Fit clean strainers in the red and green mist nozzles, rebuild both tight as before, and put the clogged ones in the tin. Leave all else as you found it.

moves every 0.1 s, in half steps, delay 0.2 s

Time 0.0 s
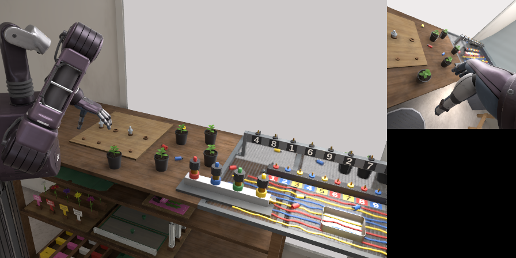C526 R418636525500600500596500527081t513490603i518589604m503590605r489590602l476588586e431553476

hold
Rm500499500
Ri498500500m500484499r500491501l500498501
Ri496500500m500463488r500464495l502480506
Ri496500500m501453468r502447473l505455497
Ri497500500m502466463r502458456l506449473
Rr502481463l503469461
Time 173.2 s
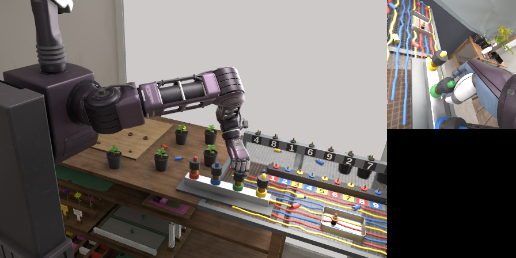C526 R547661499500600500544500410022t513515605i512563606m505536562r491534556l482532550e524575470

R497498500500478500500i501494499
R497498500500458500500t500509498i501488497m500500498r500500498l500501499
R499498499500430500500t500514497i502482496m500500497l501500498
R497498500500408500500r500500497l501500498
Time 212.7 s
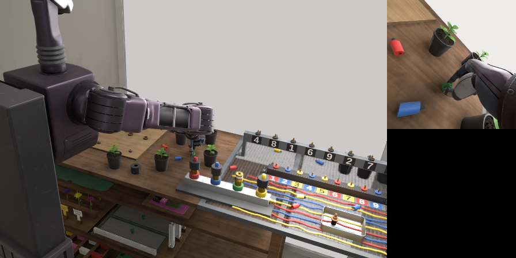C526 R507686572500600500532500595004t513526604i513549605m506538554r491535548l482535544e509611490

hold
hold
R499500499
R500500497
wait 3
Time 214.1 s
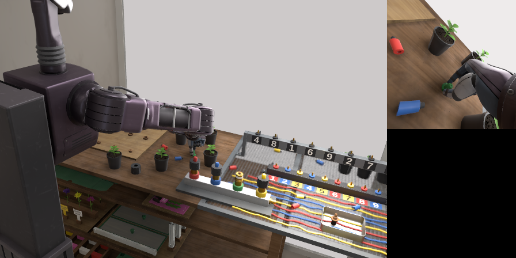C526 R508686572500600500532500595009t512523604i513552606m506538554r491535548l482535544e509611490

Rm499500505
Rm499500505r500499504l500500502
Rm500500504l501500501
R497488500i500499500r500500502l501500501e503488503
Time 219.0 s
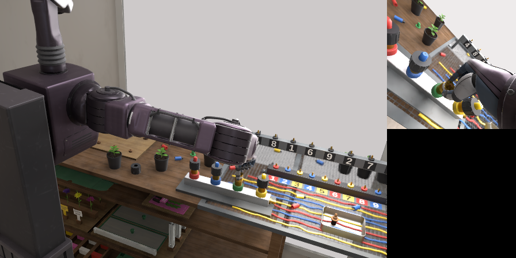C526 R547661499500600500532500595011t513522605i513554605m505537560r492534553l482533548e524589418

R435436523500514500500
R410456532500520500500
R393476538500522500500e514494534
R387490541500524500500e519494555
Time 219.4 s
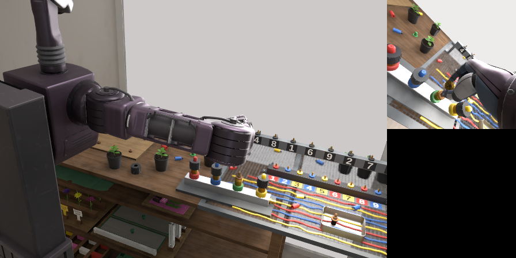C526 R538649502500600500539500592011t513522605i513554606m505537559r492534552l482533546e523587417

R389502542500524500500e522498578
R390514541500522503500
R391524539500522503500
R391534539499524501500e507530630
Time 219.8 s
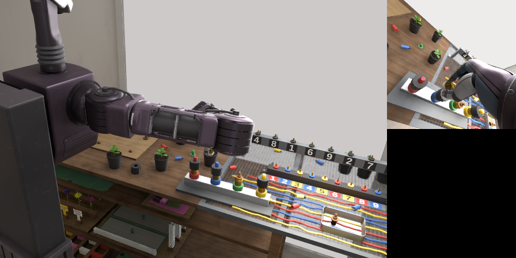C526 R516648511501600500554499584011t513522605i513554606m505537559r492534552l482533546e528587432

R393548538499524501500e491508660
R398562535500522503500e468464690
R417572530500522500500
R435586523500524497500e421476680
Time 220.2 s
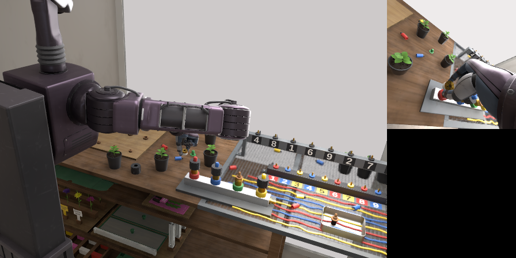C526 R491658520499600500568501574011t513522605i513554606m505537559r492534552l482533546e526588465

R451596516500524500500e415514641
R468598510500522500500e433544591
R480590503500518500500e461566543
R493564499500510500500e478552517
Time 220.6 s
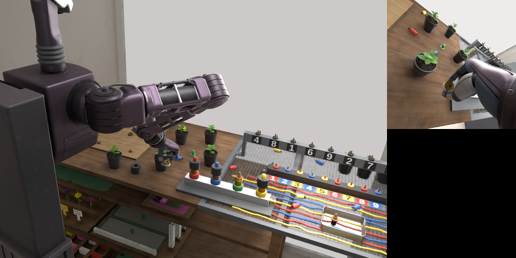C526 R481677524500600500579500562011t513522605i513554606m505537559r492534552l482533546e511590494

R496536499e490530504
R497516500e496512501
hold
hold
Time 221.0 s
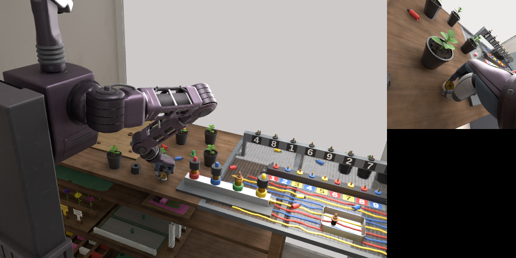C526 R481687524500600500582500558011t513522605i513554606m505537559r492534552l482533546e508597496

Rt500505499i500496499m500500499
Rt500502500i500499500
Rt500499500i500501500m500500501
Rt500497500i500504500m500500501
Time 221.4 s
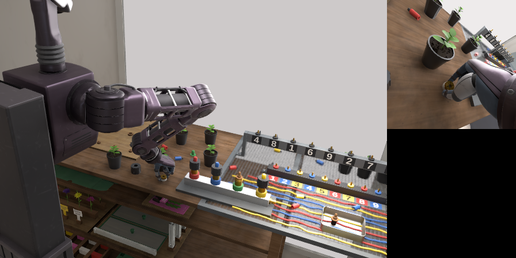C526 R481687524500600500581500558011t513521605i513553606m505537558r492534552l482533546e508597496

Rt500495500i500506500
Rt500494499i500510499m500500501r500500502l500500501
Rt500494499m500500502l501499502
Ri500507499
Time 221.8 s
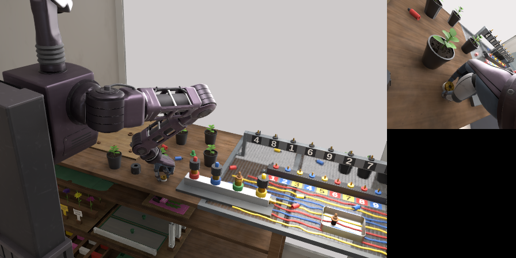C526 R480687524500600500581500558018t513517605i513558605m505537559r492534552l482533547e508597496

R497496500t500499500i500504500m500500502r500500502l500500501
R497476500t500505500i500499500r500500502l500501502
R499454499t500507500i500495500m500500499r500501500l500501500e508458500
R503426497t500503500i500496500m500500501r500500501l500500501e513434496
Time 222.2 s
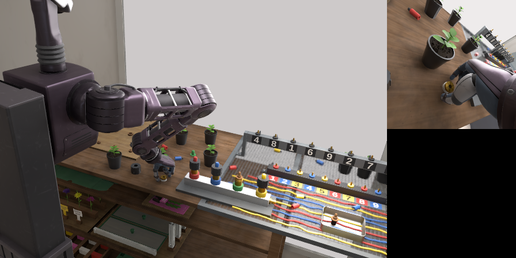C526 R480685524500600500581500558023t513515604i513565605m505537561r492534555l482533549e509596496

R511406494t500503500i500497500m500500501
R531396488t500499500i500502500e531400460
R551402480500500500500t500503500i500498500m500500499r500500499l501500500e535398439
R570414474t500498500i500500501m500500501r499500500e542410412
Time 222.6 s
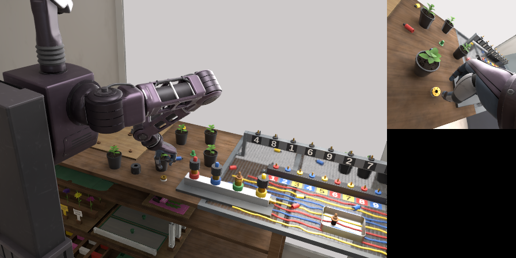C526 R484668523500600500581500558017t513519604i513561605m505537562r492534555l482533550e513580492

R583428470m500500501r500500501
R593444465t500498500m500500501r500500501e553468361
R600456464e552506338
R604470462e541534336
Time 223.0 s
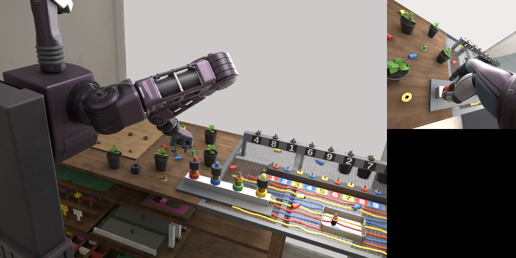C526 R501652516500600500581500558019t512518604i513561606m505536563r492534556l482533550e522566469

R607480462e523552346
R609490461e507558361
R609498461e496558378
R609510461e489554408
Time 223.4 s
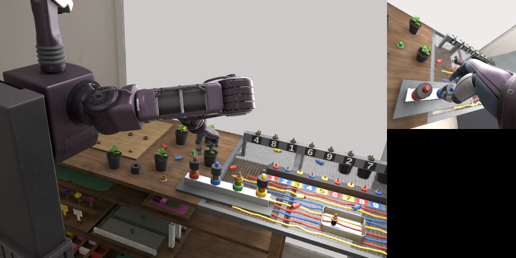C526 R523648508499600500581500558019t512518604i513561606m505536563r492534556l482533550e528575438

R601524462e488546432
R579548471
R552566481
R524564493
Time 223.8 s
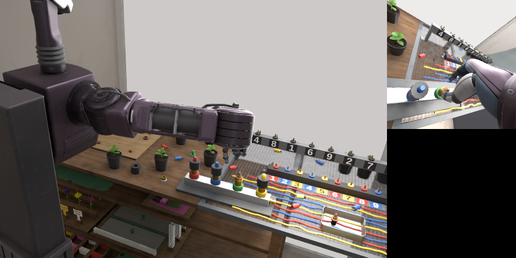C526 R543653500500600500581500558019t513518604i513561606m505536563r492534556l482533550e525584423

R507552499
R497528500
hold
hold
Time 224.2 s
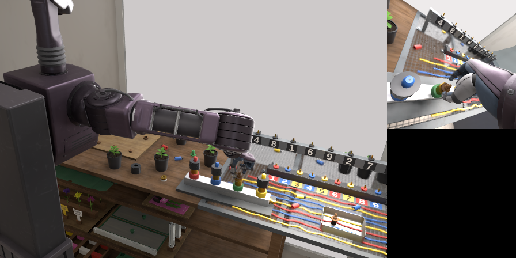C526 R547664499500600500581500558019t513518604i513561606m505536563r492534556l482533550e526586426

hold
hold
Rt500505500i500494499
hold
Ri500494500
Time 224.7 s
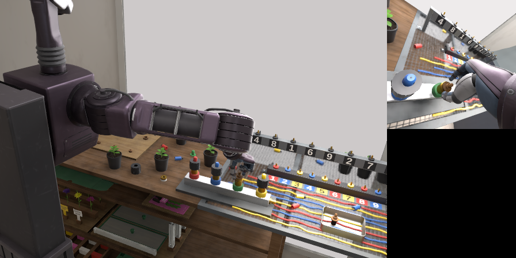C526 R547664499500600500581500558017t513519604i513560606m505536563r492534556l482533550e526586426

Rt500504500i500496500
Ri500496500
Rt500503500i500495500
Rt500504500i499500500
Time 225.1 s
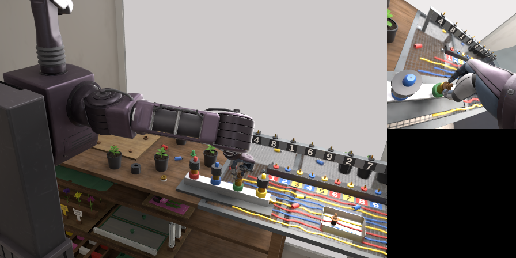C526 R547664499500600500581500558009t513524604i513554605m505536563r492534556l482533550e526586426

Rt500504500i500501500
Rt500504500
R499500501t500505500
Rt500505500
Rt500505500
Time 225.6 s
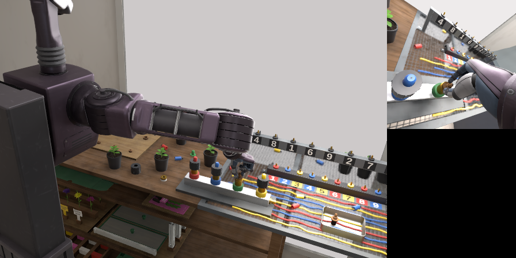C526 R547664499500600500581500558006t513527605i513555606m505537563r492534556l482533550e526586426

Rt500503499i500496499
Rt501507498i501491498m500500498r500500498l500500499
Rt501507497i501492498m500500497l500500498
Rt500508497i501492498r500500497
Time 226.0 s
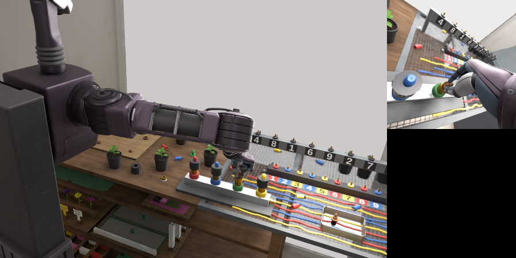C526 R547663499500600500581500558002t513530605i513553605m505536563r492534556l482533550e526586426

Rm500500497l501500498
Rr500500498l501500498
R497498500m500500497r500500498
R499484501r500500498l500500498
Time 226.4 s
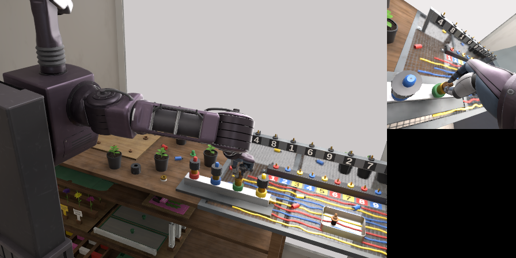C526 R547663499500600500581500558002t513530604i513552605m505537559r492534553l483533547e526586426

R500466500e496500482
R506440500t501507498m500500498r500501498l500501499
R513426498
R541430495t501504499i501495499
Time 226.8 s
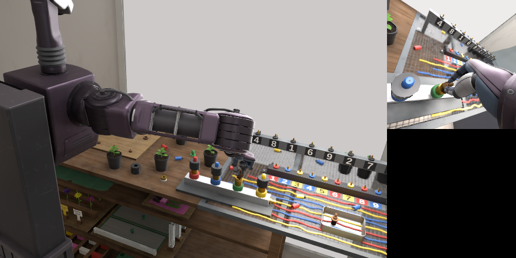C526 R547659499500600500581500558001t512531604i513552605m506537557r492533551l482533545e525586423

R572448492i501496499r500501500
R593468494m500500501
R598486492l500500501
R595498492r500500501
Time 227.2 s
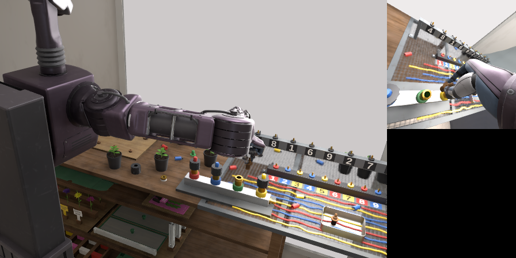C526 R558646498500600500581500558001t513530604i513552606m506537555r492535550l482534545e525584421

R588508491t501505499i500495499m500500501
R568514494i501494498
R547518495t501507498i501493498m500500499r499500499l500500499
R523514497t501508498i501492498
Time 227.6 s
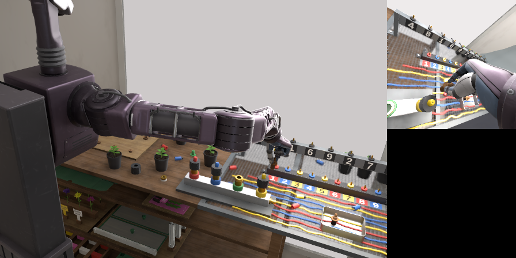C526 R577647496499600500581500558001t513530604i513552606m506537556r492535551l482534546e526584426

Rt501507498i501493498r500501498
Rt500505499i500495499r500501500
Rm500500501r500500501l501500501
R497498500
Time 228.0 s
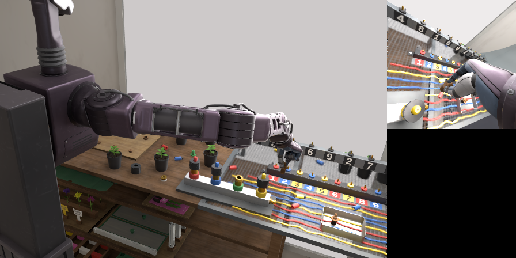C526 R582649495500600500581500558001t513531605i513552606m506537555r492535549l482534545e527584428

B500498500
B500491500
B501482500
B501472500
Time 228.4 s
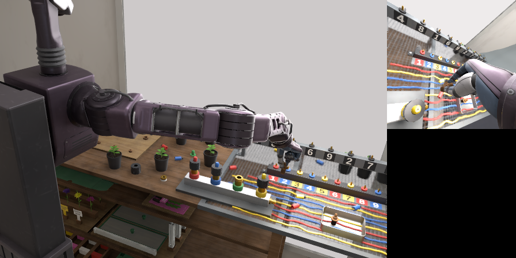C526 R582649495500600500581500558001t512530605i513552606m506537556r492535550l482534546e528584428

B502463500
B502456500
B502451500
B502447500
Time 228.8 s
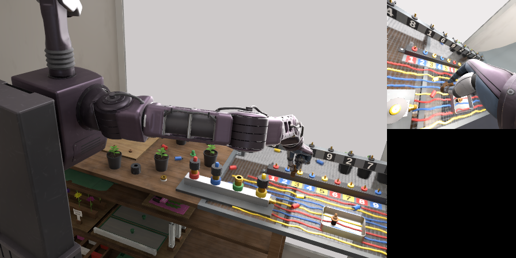C526 R593649489500600500581500558001t512530605i513552606m506537556r492535550l482534546e541584421

B502445500
B502446499
B502447499
B502450500
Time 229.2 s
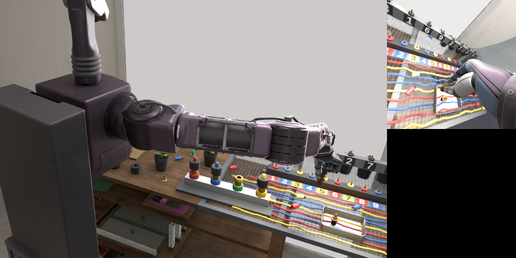C526 R613649477500600500581500558001t512530605i513552606m506537556r492535550l482534546e560584409

B502456500
B502463500
B502471500
B501481500
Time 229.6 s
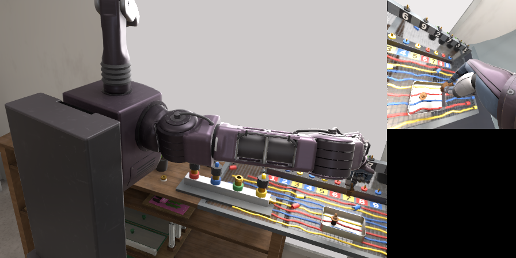C526 R631649467500600500582500558001t512530605i513552606m506537556r492535550l482534546e577584399

B500491500
hold
hold
hold
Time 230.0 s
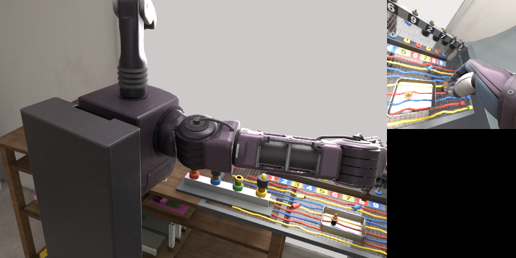C526 R637649464500600500582500558001t512530605i513552606m506537556r492535550l482534546e581584397

hold
R499528501
R494556506
R492582509
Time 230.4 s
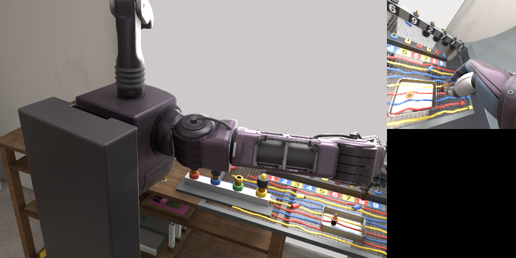C526 R636651464500600500582500558001t512530605i513552606m506537556r492535550l482534546e581585398

R493596510
R494598506
R496588501
R497568500t501505498i501494498m500500501
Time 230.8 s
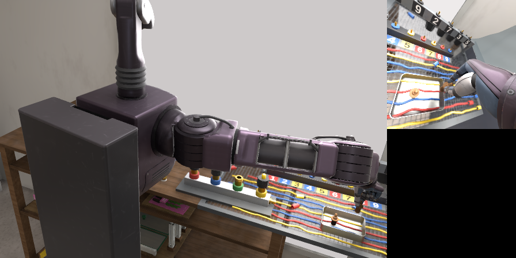C526 R636667466500600500581500558001t512530605i513552606m506537556r492535550l482534546e582591405

R499544499t501506498i501493498
R497520500t501504498i501495498
Rt501505499
R496502499t501505499
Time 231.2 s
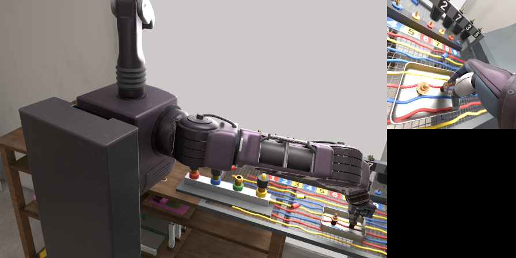C526 R636680466500600500581500558001t513530605i513552606m506537557r492535550l482534546e582596410

hold
hold
R499500501t501506498i501494498m500500499
hold
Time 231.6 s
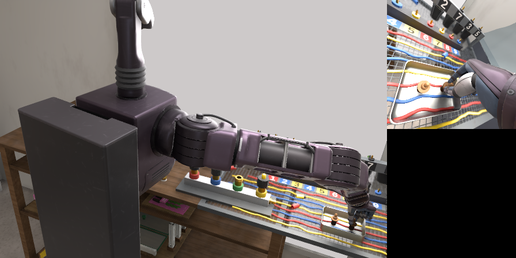C526 R636680465500600500582500558002t513530605i513552605m506537557r492535550l482534546e582596410

hold
hold
Rt500505499
Rt500502500i500498500
Rt500499500i500501500
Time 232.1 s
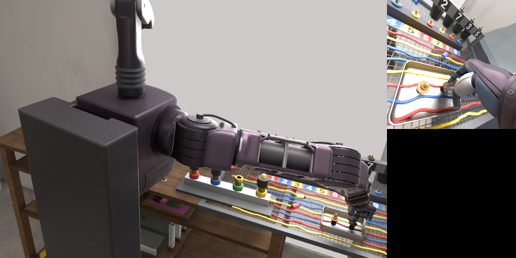C526 R636680466500600500582500558001t513530605i513552605m506537556r492535550l482534546e582596410

Rt500498500i500503500
Rt500496500i500505500
Rt500490500i500508500m500500502r500500502l500500501
Rt500488499i499509500l500499502
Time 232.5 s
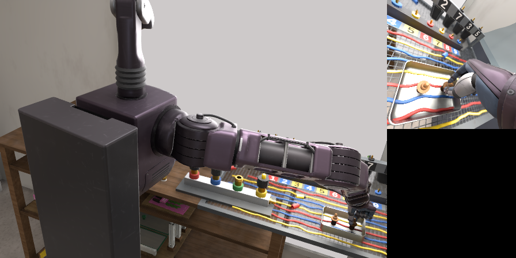C526 R636680466500600500581500558004t513529605i513553605m506537556r492535550l482534546e582596410

Ri499503500m500500505l500499502
Rt500498500i500499500r500500502l500499502
R494484500
R494466500r500500502l500500501
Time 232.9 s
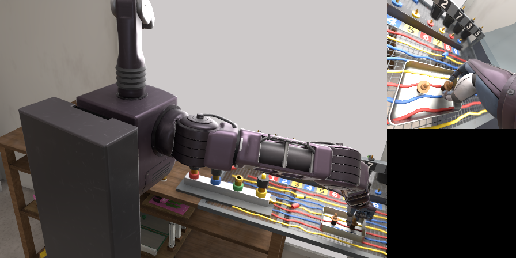C526 R636680466500600500581500558019t513518604i512561605m506537560r492535552l482533548e582596410

R492444503t500501500m499500501l500500501
R483424509t500501500
R461422523r500499501l501500501
R437434539
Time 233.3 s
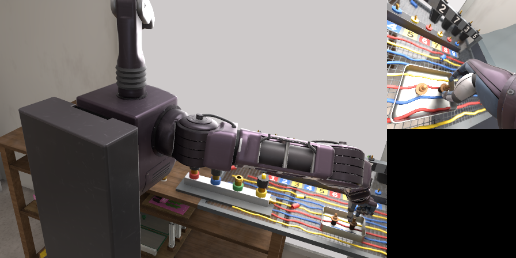C526 R635672466500600500581500558016t513519605i513559605m505537562r492535554l482533549e582592405

R423452550
R417468553e503486511
R425484547
R442496536
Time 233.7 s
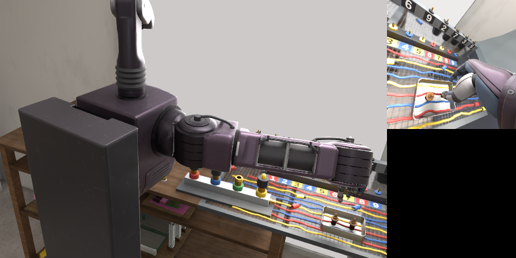C526 R623660474500600500582500558016t513519605i513559605m505537562r492534555l482533550e582588403

R465502522
R485500510
hold
hold
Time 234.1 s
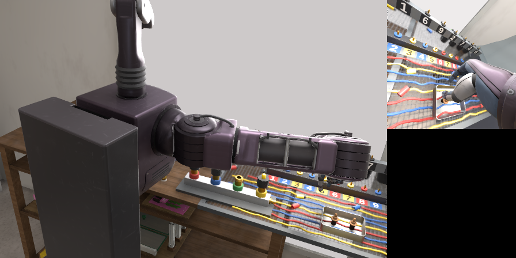C526 R613659481500600500582500558016t513519605i513559605m505537562r492534555l482533550e583588406

hold
B501501503
B502505510
R497500500 B504509519
B507514528
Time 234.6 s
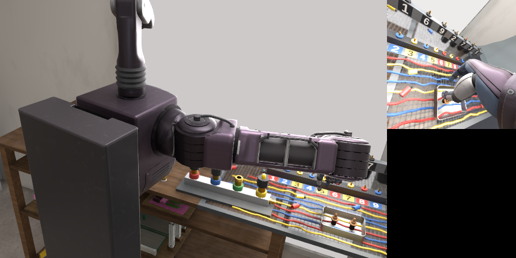C526 R612659482500600500581500558016t513519605i513559605m505537562r492534555l482533550e582587408

B509518537
B510523546
B512526553
R497498500 B513529560
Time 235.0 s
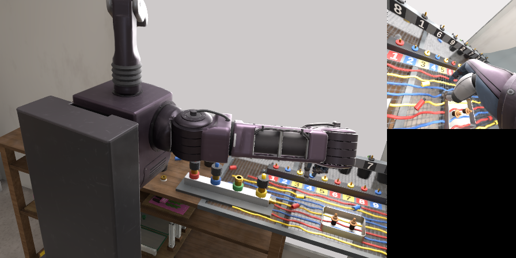C526 R602659501500600500576500566016t513519605i513559605m505537562r492534555l482533550e579587427

B514532566
B515536572
B516538576
B517539580
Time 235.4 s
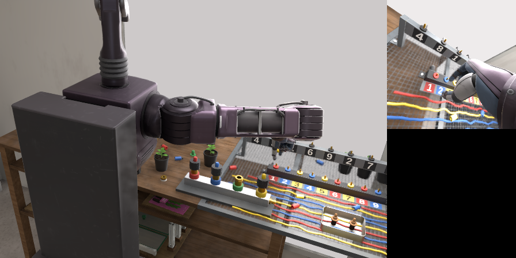C526 R577659537500600500562500578016t513519605i513559605m505537562r492534555l482533550e567587461

B517540583
B517541584
B517542585
B517541584
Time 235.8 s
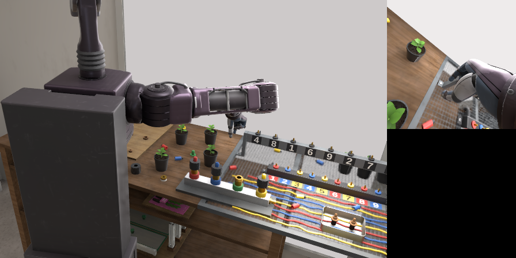C526 R536659575500600500542500591016t513519605i513559605m505537562r492534555l482533550e543587500

B517541583
B517539579
B516537575
B515535571
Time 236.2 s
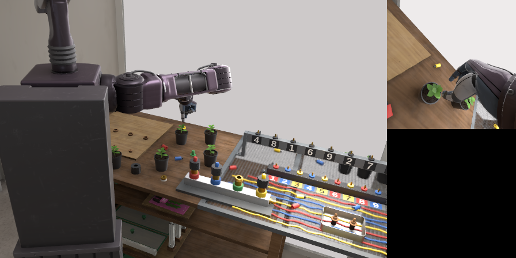C526 R484659603500600500519500598016t513519605i513559605m505537562r492534555l482533550e510587531

B514532566
B513528559
B511525552
B510522544
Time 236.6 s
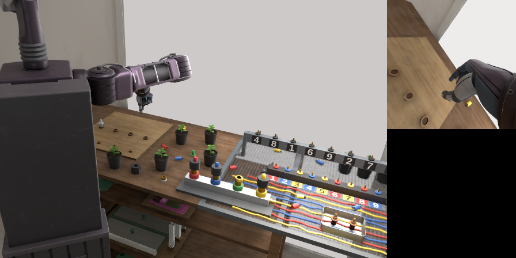C526 R437659617500600500498500600016t513519605i513559605m505537562r492534555l482533550e479587551

B508518536
B507513527
B504509518
B502504509
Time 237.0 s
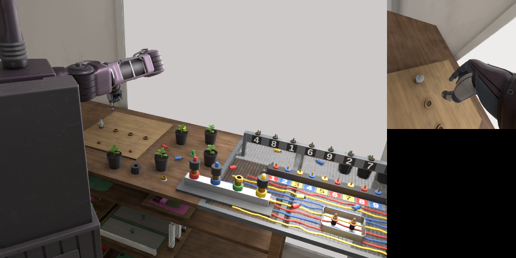C526 R407659620500600500486500599016t513519605i513559605m505537562r492534555l482533550e459588559

hold
hold
hold
hold
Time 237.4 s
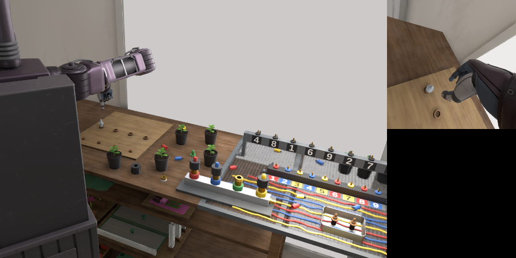C526 R402659620500600500484500599016t513519605i513559605m505537562r492534555l482533550e457588560

R483522500
R473546502
R476558502
R486552500
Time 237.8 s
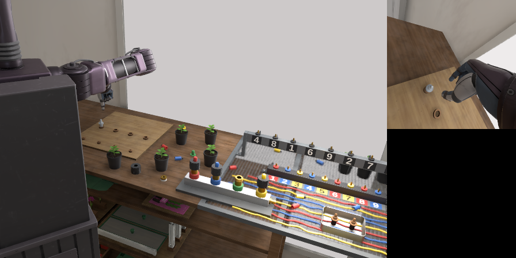C526 R400663620500600500484500599016t513520605i513559605m505537562r492534555l482533550e453589562

R493530499
R497510497
hold
R500498497
